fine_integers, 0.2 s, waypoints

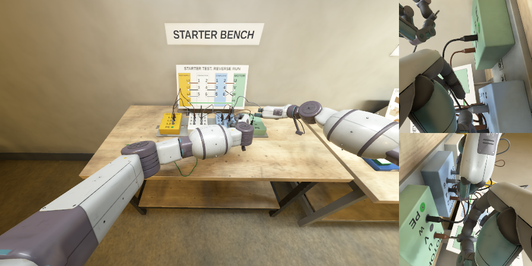R 857 -385 155, 84 -2 -54, 8 99 8, 0, tips 24 44 133, 31 69 136, 9 56 79. L 856 -211 105, 79 44 -43, -55 81 -18, 11, tips 25 -36 133, 26 -81 135, 9 -54 93. Base. Head 0 43. Camera 180 0 623, 73 0 -68, 0 -100 0
85735,-38544,15490,1299,21402,362,0,2412,4408,13348,3053,6890,13572,877,5629,7862,85627,-21134,10457,-7040,18994,1958,1120,2472,-3590,13329,2603,-8063,13501,866,-5437,9260,0,0,0,-17,7502

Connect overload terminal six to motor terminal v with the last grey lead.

87522,-36706,14866,480,20818,887,0,2627,5498,12829,2972,5677,12838,879,5638,7864,85212,-20678,12275,-6203,19787,1920,1124,2489,-3539,13309,2627,-8066,13483,867,-5451,9256,-10,14,4,0,7499
